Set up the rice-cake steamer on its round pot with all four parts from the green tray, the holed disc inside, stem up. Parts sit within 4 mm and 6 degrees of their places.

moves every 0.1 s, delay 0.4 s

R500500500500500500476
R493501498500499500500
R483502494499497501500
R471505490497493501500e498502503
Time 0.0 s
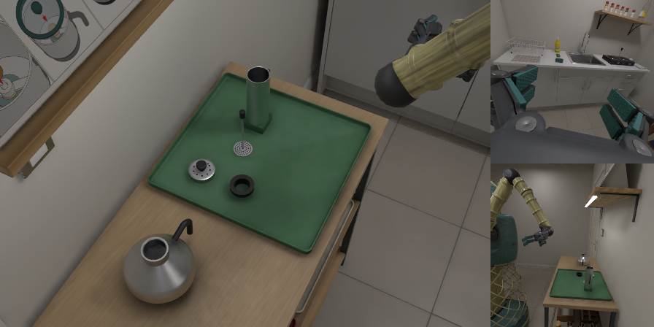C554 R606712479565523572572511431112e627601398

R460509486496489502500e502503520
R456514485495487503500e499504520
R454518485494485503500e493506509
R454519483494484502500e492506503
R456518483494483502500e493505502
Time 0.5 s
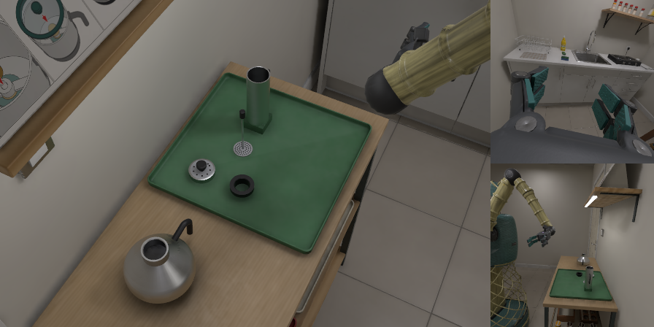C554 R594715475557527577578510439088e626602401

R460519485493482502500e495504504
R462520487492482502500e496503506
R463520487492482502500e497504508
R464519487492482501500e497505510
R465520487492482500500e496506511
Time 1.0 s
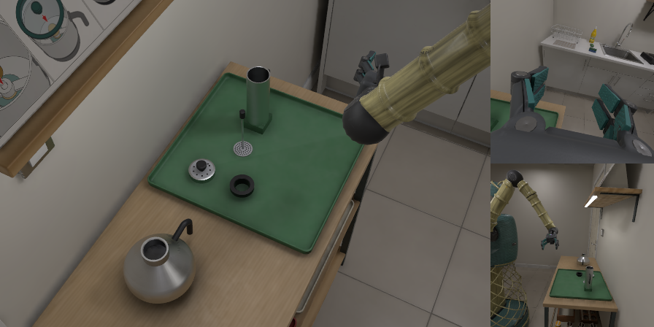C554 R572724467534537586591508460088e623605404

R466520488493483500500e495506513
R466520488493483500500e495507514
R466521489492482499500e495508515
R466522489492482498500e495510517
R467523489493482498500e493512518
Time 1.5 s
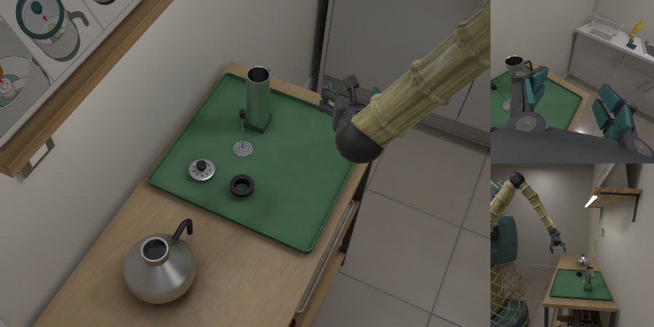C554 R550736460503551586600505494088e619609409

R467524489493482498500e491512513
R466525489493482498500e488512507
R465526489493482497500
R464529490494482496500
R463532492494483496500
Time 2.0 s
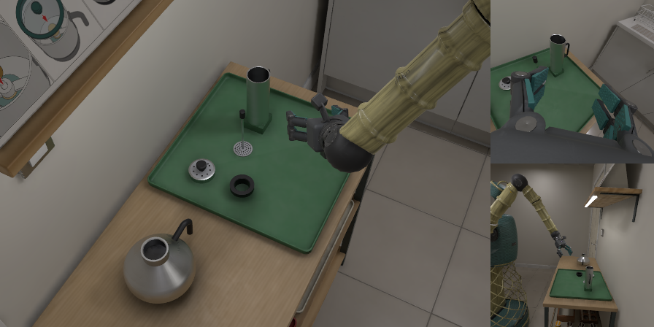C554 R533747454481561577597503522088e616614416

R463535493494483496500e482528522
R466536495495484496500e482530523
R470536499496486497500
R477532502497489498500
R485525503497493499500
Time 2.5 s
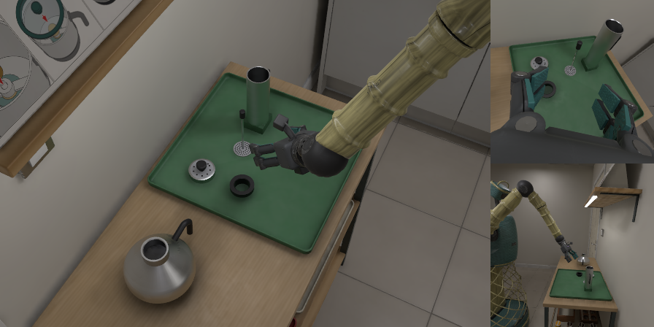C554 R513763449463571560585500552088e607624422

R491517503498496499500
R496510503499497499500
R498505501
R499502501
hold
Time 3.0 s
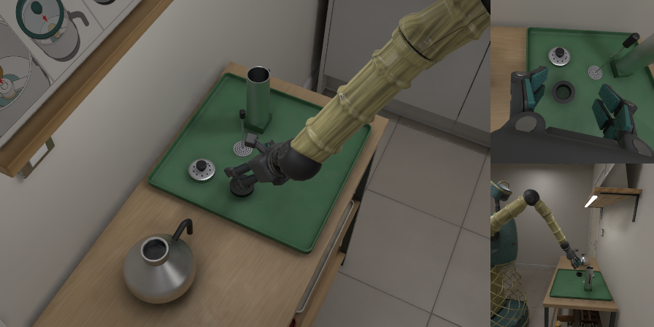C554 R500779449457577547574500568088e598638430

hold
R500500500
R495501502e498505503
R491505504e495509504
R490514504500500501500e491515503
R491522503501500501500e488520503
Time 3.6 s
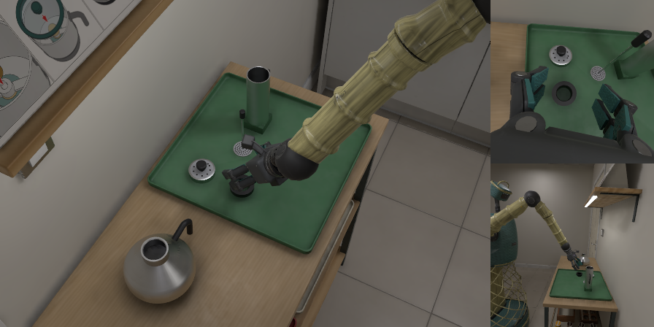C554 R499782450456578546572500569088e596641431

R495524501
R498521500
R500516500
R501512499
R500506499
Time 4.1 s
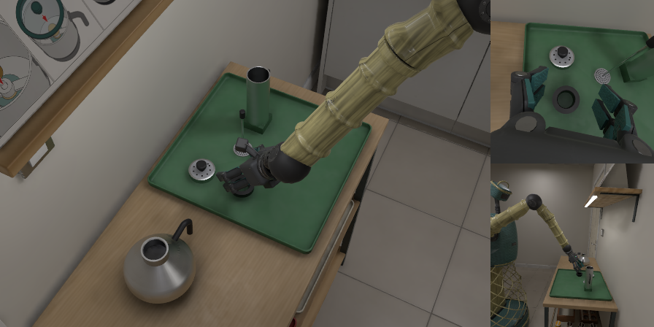C554 R495788451456577546572500569088e593647433

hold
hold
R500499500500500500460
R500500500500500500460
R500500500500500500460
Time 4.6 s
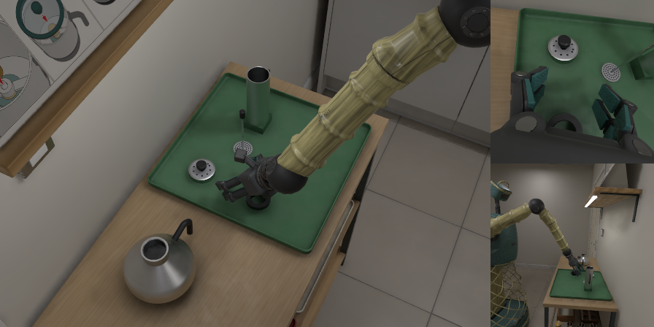C554 R494796451456577546572500569088e589653433

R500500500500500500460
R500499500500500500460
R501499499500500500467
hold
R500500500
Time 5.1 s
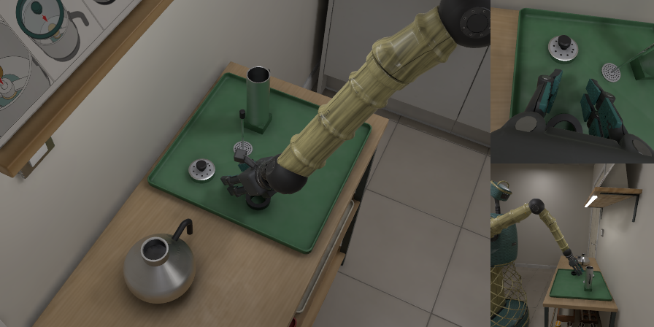C554 R494796452456577546572500569041e589653433

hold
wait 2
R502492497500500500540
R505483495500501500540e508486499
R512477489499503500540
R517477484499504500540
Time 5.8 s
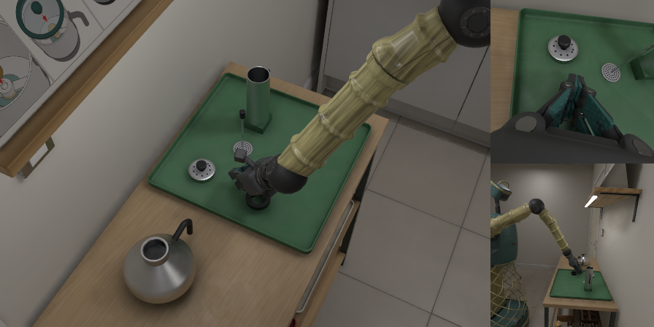C554 R494796452456577546572500569000e589653433

R519483481500504499540
R519492480500504499538e505486490
R516500484
R512504490500502500500
R506506495
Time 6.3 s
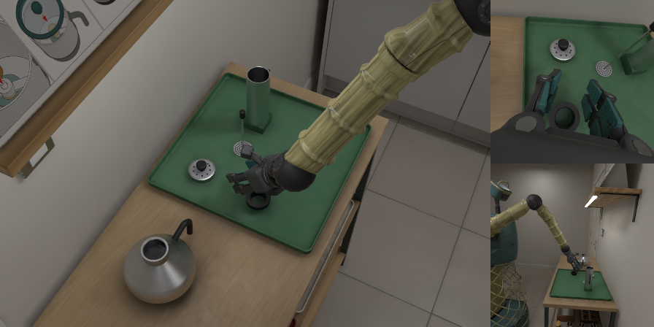C554 R499787447457577547575501566050e593645431

R502505498
hold
R500501500
hold
hold
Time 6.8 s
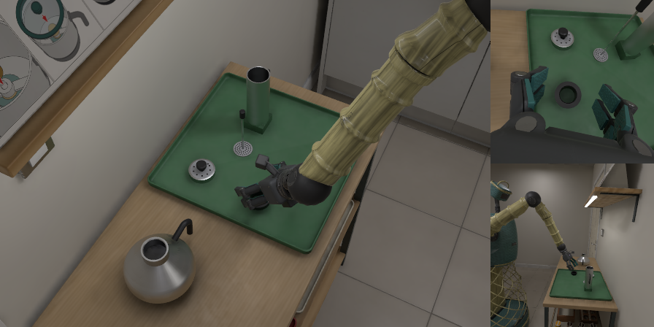C554 R507786440460577549578500563088e594641428

hold
R498505503
R496511506
R495515506499501499500
R496515504e494513506
R498512502
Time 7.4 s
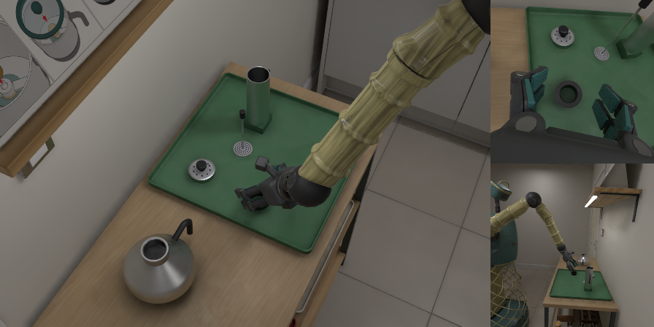C554 R507787440460577549578500563088e594642427

R499508502
R499505501
hold
hold
R501499500500500500460
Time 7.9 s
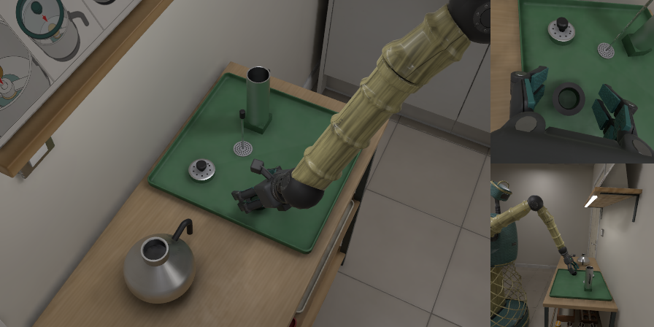C554 R505795442461578549578500562088e590648430

R500499500500500500460
R500500500500500500460
R500500499500500500460
R500500499500500500490
R500500500500500500490
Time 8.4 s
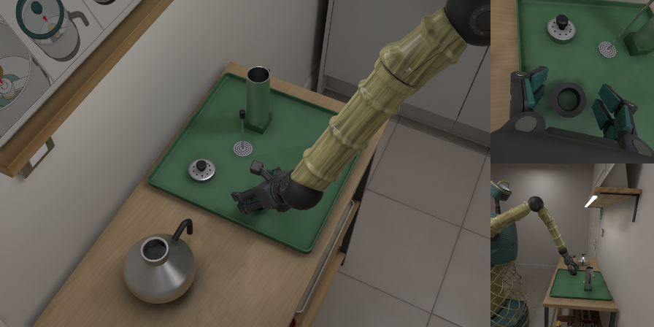C554 R504795443461578549578500562085e590649430

R500500500500500500490
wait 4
R500492500
R499482499500499500500
R495471493500494500500e512480498
R490466486500489500500e515478497
R484467480500486500500e513480494
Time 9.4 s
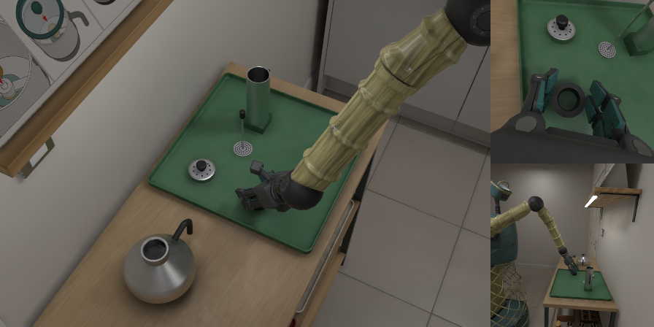C554 R504795443461578549578500562058e590649429

R480472476500484500500e509484494
R479476475500483500500e507487494
R480480475500483500500e505491496
R480483475500483501500e504493497
R480484476500482501500e503494496
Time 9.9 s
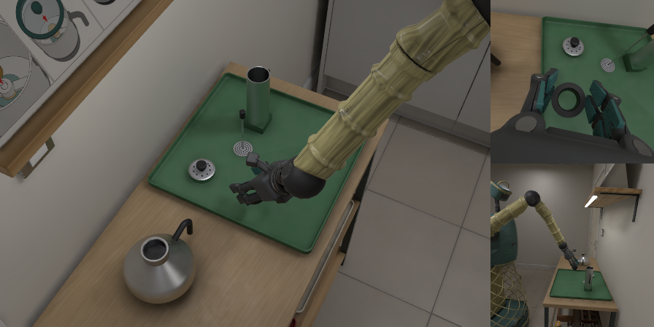C554 R500781437454578543568500573058e596639427

R480486476500482500500e502495494
R480486475499483500500
R480487475499483500500
R480488475500483500500
R482490478500485500500e495497479
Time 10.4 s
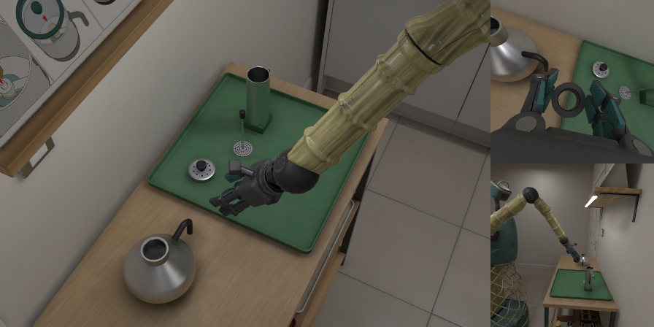C554 R489770423443578526541499591058e598633423

R484492480500488500500e495499484
R485492483500490500500e498505506
R483492481500490500500e501517539
R480492478499488500500e500530558
R480493480499489500500e498531548
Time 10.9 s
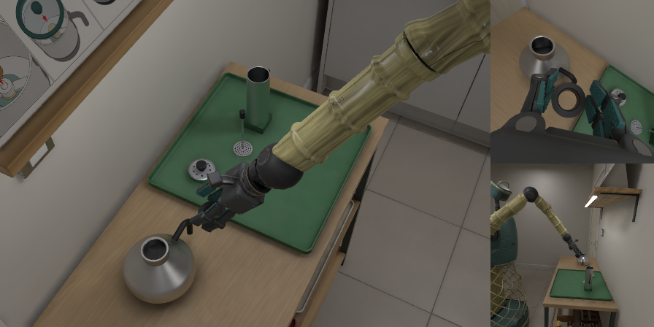C554 R478763410438578507511500599058e596631413

R483495483499492501500
R488498487499495501500
R492499492500497500500
R496501498
hold
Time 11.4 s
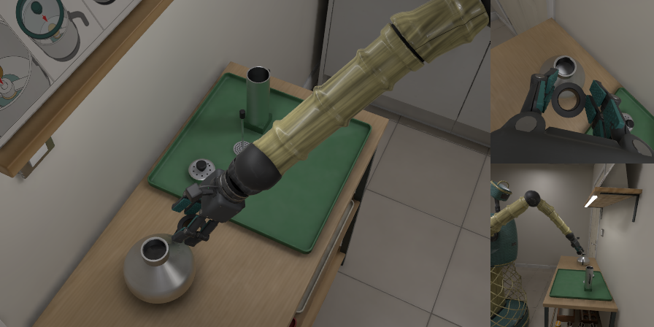C554 R468759399438578494491500600058e595641430

hold
hold
hold
R491500498
R482500495
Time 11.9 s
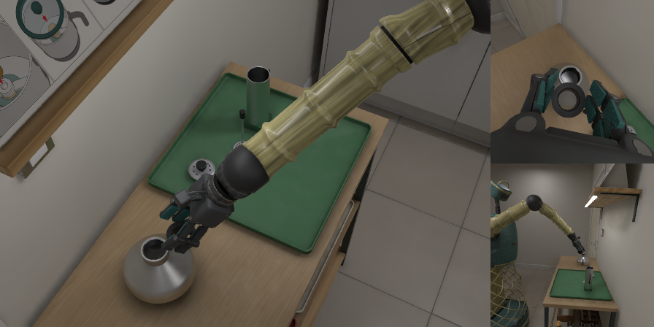C554 R463759396438578491485500599058e594647435

R477502494
R475503494499499501500
R478505495
R483506497
R491507498
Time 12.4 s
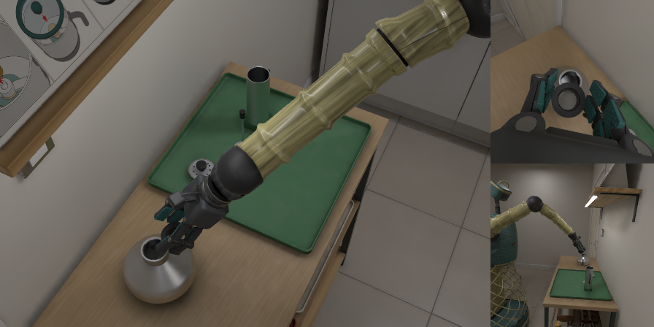C554 R460759394438578491486500599058e592651435

R497507499
R499505500
R500506500
R500507500
R500506500
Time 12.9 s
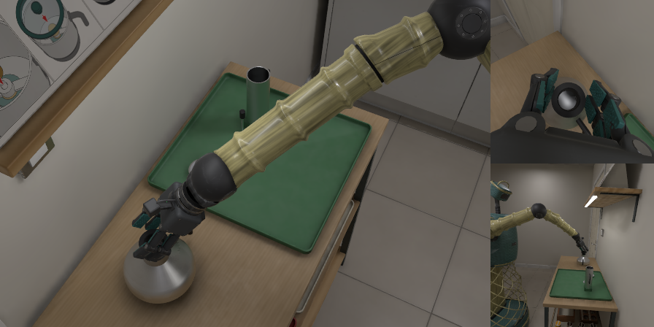C554 R449762392438578490485501599058e586661434

R501506499
R501505499
hold
hold
R500500499
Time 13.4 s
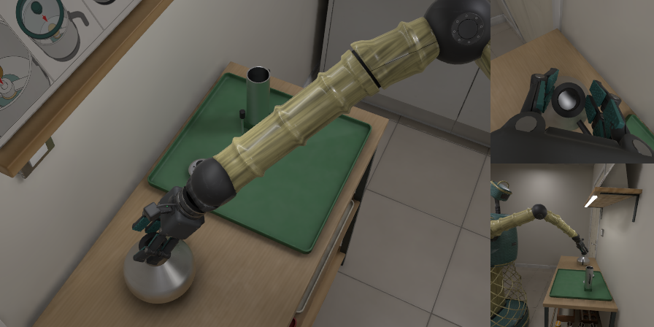C554 R449765392438577490485501599058e584662434

hold
R500500500500500500518
hold
hold
hold
R500499500
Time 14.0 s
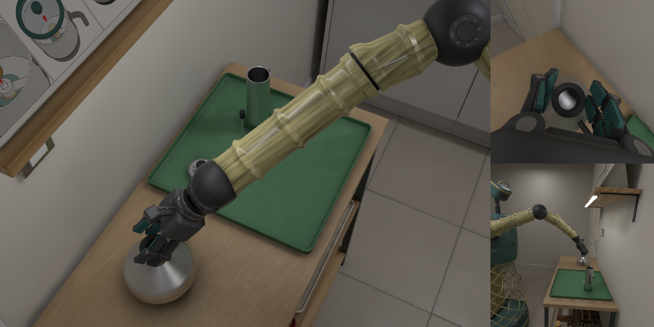C554 R449767392438577490485500599058e584663433

R500492500
R501485501
R506484507
R511486516500501500472
R516489529500502501500e518488521
R522490538e524486528
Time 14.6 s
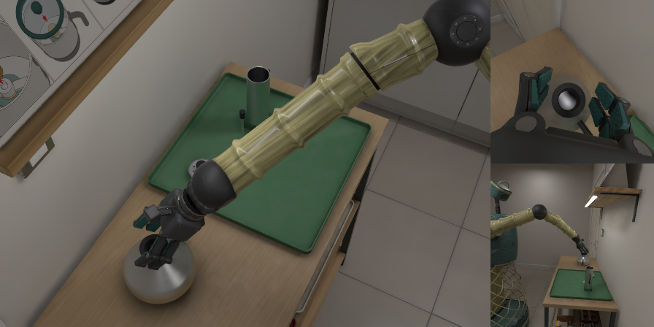C554 R449765392437577490485500599076e585661434

R526491543499502501500e527483527
R527492545499503501500e527483525
R526494545500502502500e527485524
R526495546500503502500e527486522
R526495546500503501500
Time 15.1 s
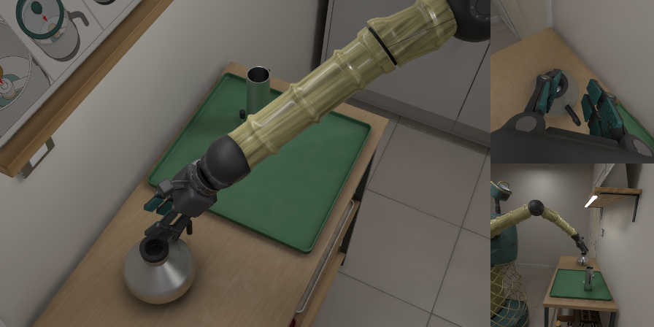C554 R456758404436577491487500599048e593655442

R527495545500503501500
R526496546500503502500
R526498545501503502500
R526498546501503502500
R525498546500503501500e527497521
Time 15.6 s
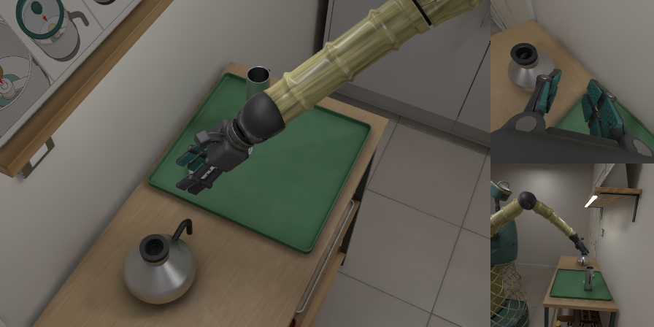C554 R471755429433574494492501600048e608646454

R525499547500503501500e529503527
R525502547500503502500e529506527
R523503543500503501500e529509527
R519504537500502501500e527513527
R514505530e520514522
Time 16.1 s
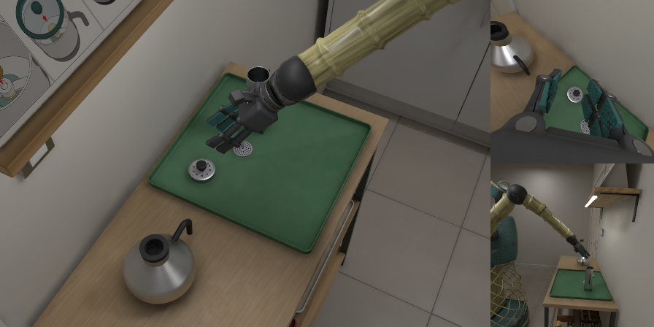C554 R486753455430572498498500600048e623641463

R509507523500501500500e513512515
R503506513e505508508
R500505504e499504502
R499503500e497500499
Re498499499
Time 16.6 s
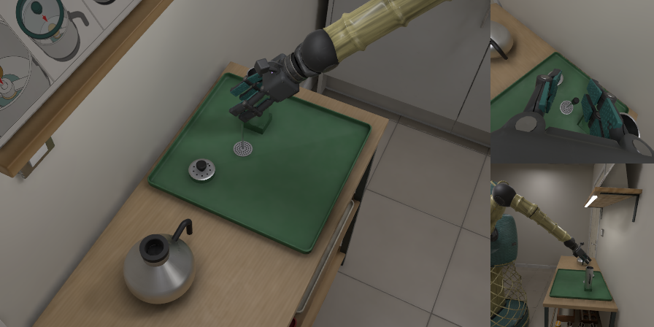C554 R497755477428570501501500600048e638646478

hold
hold
hold
hold
hold
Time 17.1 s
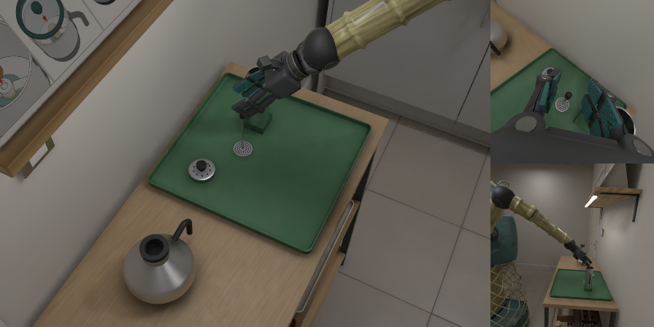C554 R498757481428570501502500600048e639649480

R496505500e493501496
R492510500501500501500e485501492
R492512500e484500490
R494509499e486498490
R498505499e492498494
Re497498497
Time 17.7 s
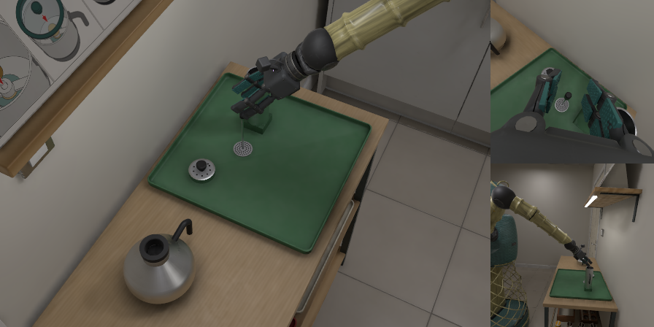C554 R497760481428569502502500600048e636649478

Re500499499
R500499500500500500460e500500500
R500499500500500500460
R500499500500500500460
R500500500500500500470
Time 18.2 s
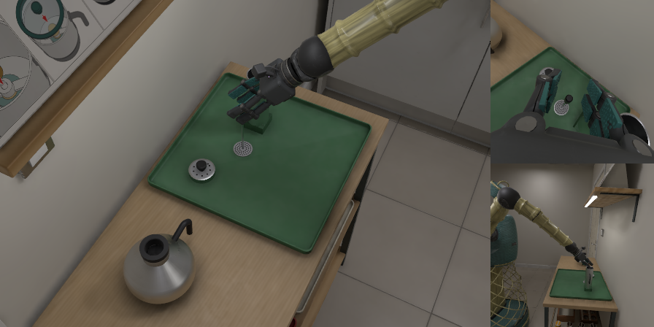C554 R495763481428569502502500600048e632649476

hold
hold
hold
hold
R500490499e514510515
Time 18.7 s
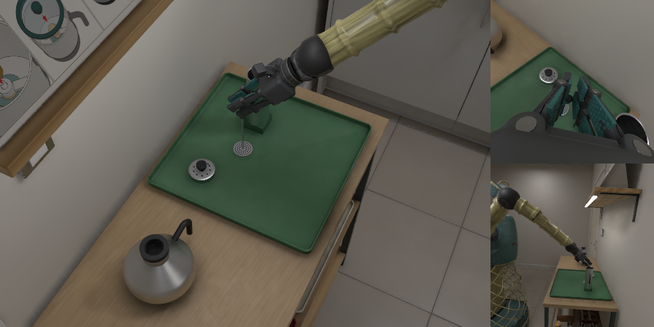C554 R495762481428569502502500600012e632649476

R500478499e523512521
R501466501500501500500e524503515
R501457499
R500451497500501500500
R500449499500502500500
R500449500499502500500
R500450500499502500500
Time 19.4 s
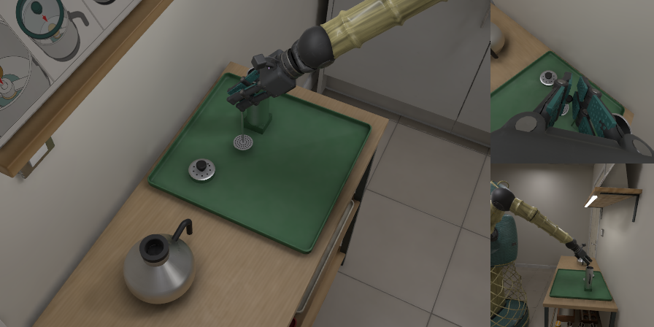C554 R495754481428569503503499600012e639651482

R501454503500502500500
R503457507
R508465518500501500500e519502508
R513473531500502500500e522507513
R515485536
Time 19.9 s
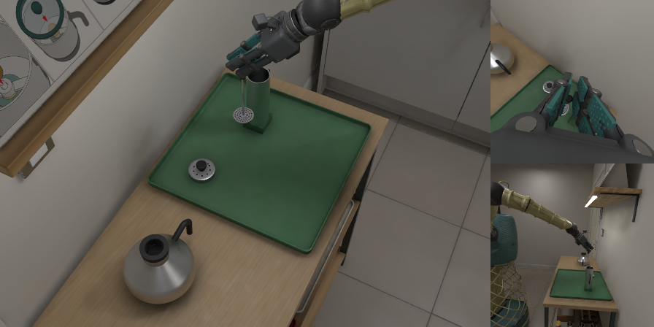C554 R495726481428569505507500600012e650645482

R514495534500501501500
R511502527
R508505518500501500500
R504506509
R501505504
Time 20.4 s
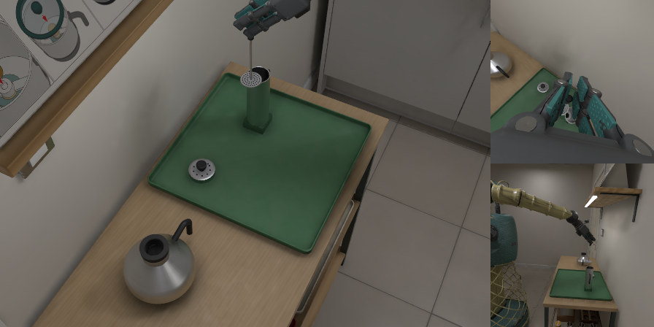C554 R501709493428570507509500600012e660645486

R500503501
hold
hold
hold
hold
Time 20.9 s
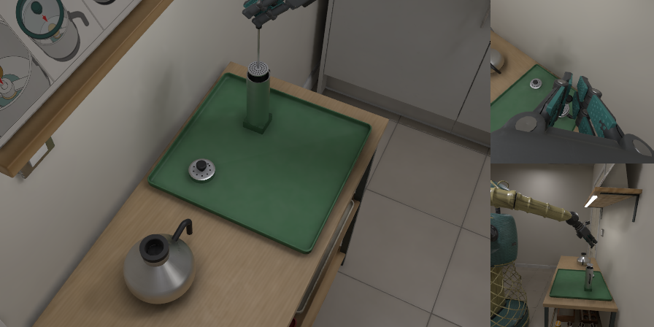C554 R504712503428569508510500599012e664649490

hold
R500499498
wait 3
R500505501
R501510502
R501511502
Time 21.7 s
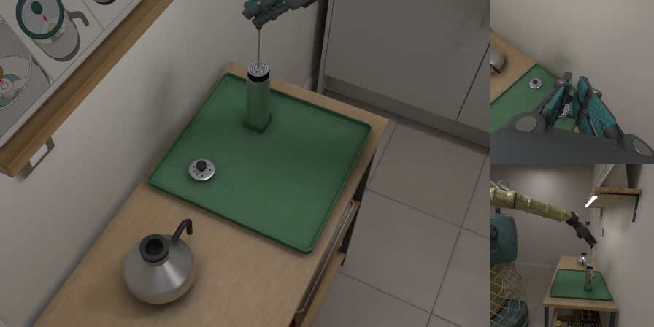C554 R504712502428569508511500599012e664649490

R500508500
R500508499
R500511499
R500519499
R500528500
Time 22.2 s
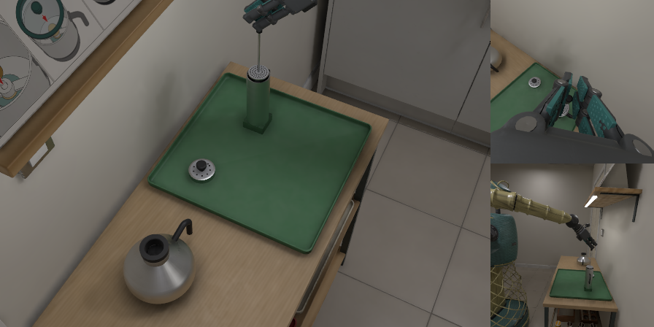C554 R505716503428569508511500599012e664650490

R499535500e493510503
R499536500e491510502
R500536500e490508501
R500535499e490507501
R500531499501500500500e490506500
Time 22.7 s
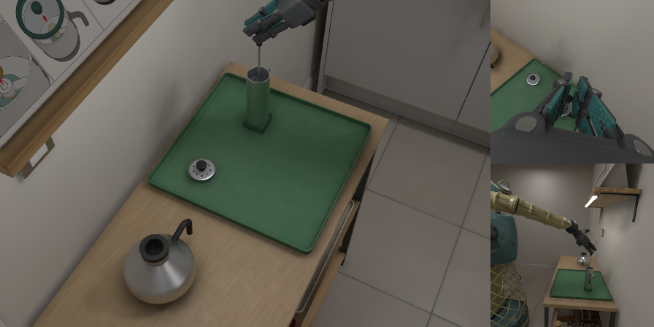C554 R505727503428569508510500599012e662652491

R500526499
R501520500
R500514500
R500512500
R500512499
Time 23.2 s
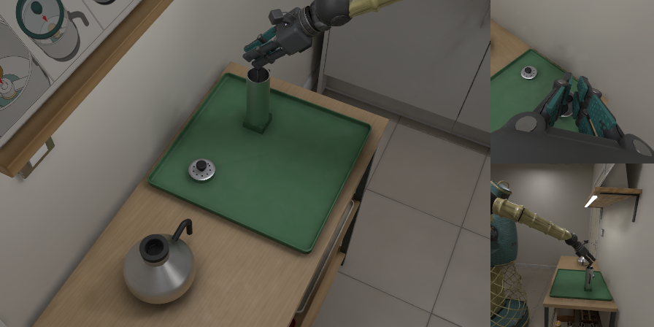C554 R504746503428569508510499599012e656657492

R500510499
R500507499
R500503500
hold
hold
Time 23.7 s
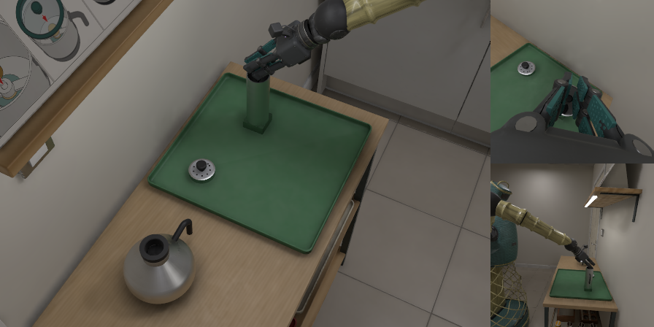C554 R505754503428569508510499599012e652658491

hold
R500500499500500500510
R500500499500500500505
hold
R500499500
hold
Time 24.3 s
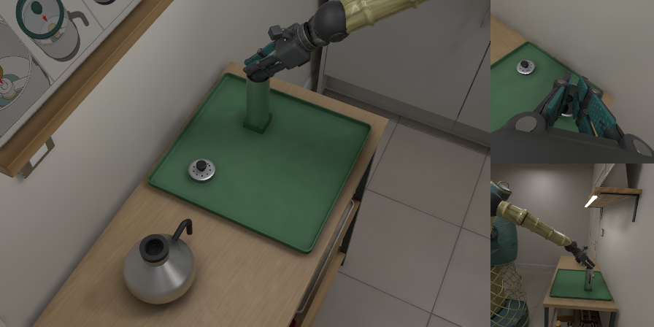C554 R505755503428569508510500599012e652659491

hold
R500495499
R500487499
R500482499500500501540
R501484497500501503540
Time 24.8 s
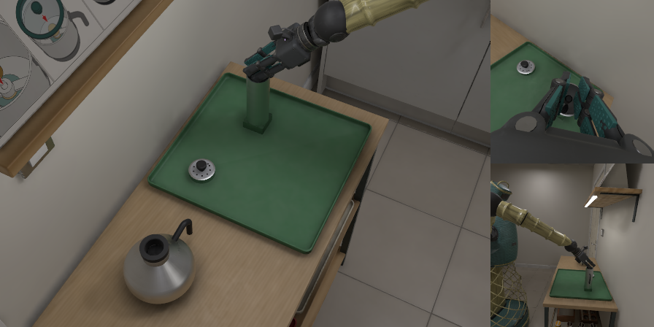C554 R505755503428569508510500599018e652659491

R500489497500501503540
R499495498500500501540
R500498499500500500524
hold
hold
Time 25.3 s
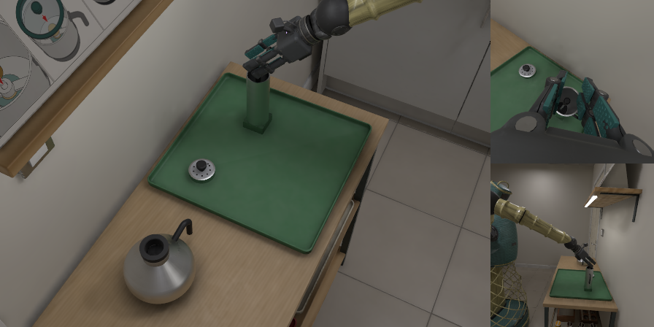C554 R505749503426567508511500599041e654656490

hold
hold
R500508501
R500516501
R500520501e493506501
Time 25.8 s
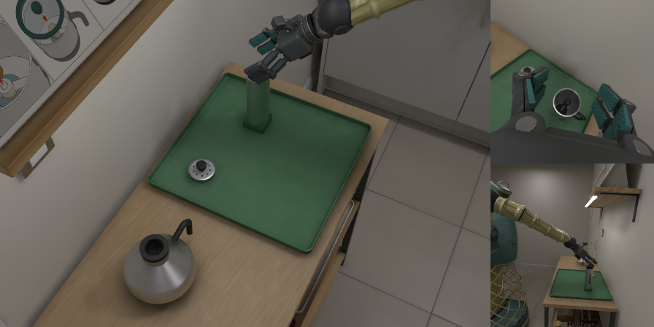C554 R505748503426567508511500599086e654654490

R500519500e493506501
R501516500e492502498
R500511499e493499497
R500505499e496499498
Re499499499
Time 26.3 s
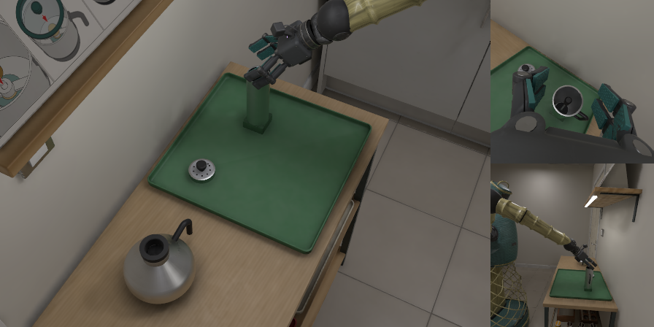C554 R505753503426567508511500599086e652656490

hold
R500499500500499500460
R500500500500499500460
R500500500500500500460
R500500499500500500460
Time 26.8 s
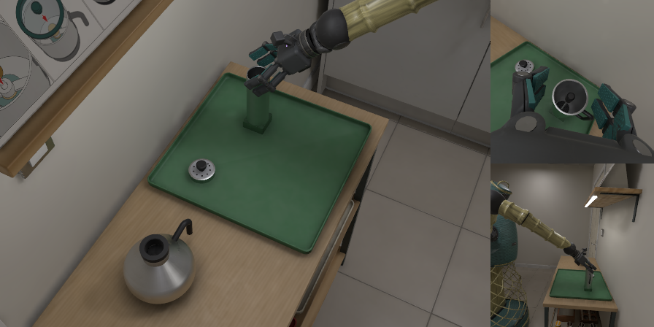C554 R505759503426567508511500599086e649656489

R499500499500500500490
R500500499500500500490
R500500499500500500490
hold
hold
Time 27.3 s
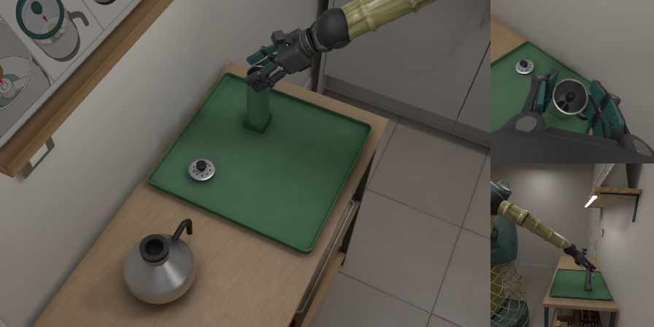C554 R505759503426567508510500599057e650658490

R500492499
R500483499
R500476499
R499473497
R495473488
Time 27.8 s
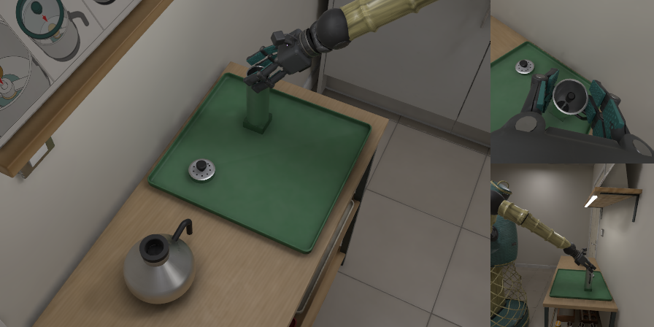C554 R505759503426567508510500599057e650657490

R489473477
R483474466501501500500
R480475459
R478477455500502500500e472466464
R478480454500502500500e472470463
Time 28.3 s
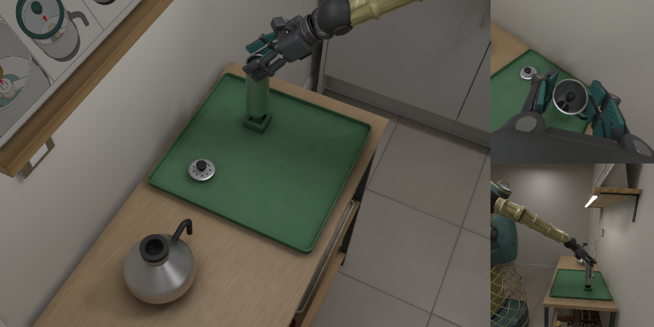C554 R504747501426567508510500599057e654655490

R479484455e472472461
R478485455501501500500e473477463
R478484454e475481465
R478485454500502500500e476485467
R478486454e477488468
